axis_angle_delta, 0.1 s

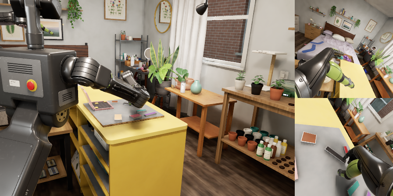R 633 -187 49, 0 0 -100, 100 -9 0, 22, tips 15 21 125, 15 73 125, 6 44 74, -10 40 66, -22 39 60. L 423 284 486, 84 -30 -45, -39 -91 -12, 96, tips 15 12 123, 21 -106 124, 4 -106 125, -13 -107 122, -28 -104 102. Base. Camera -744 -720 511, 92 28 -28, 31 -95 4

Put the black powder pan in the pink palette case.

right position: 0.0 0.0 0.0; gripper: 2.2; thumb: 0.0 0.0 0.0; index: 0.0 0.0 0.0; middle: 0.0 0.0 0.0; ring: 0.0 0.0 0.0; little: 0.0 0.0 0.0
left position: 0.0 0.0 0.0
base: 0.0 0.0 0.0
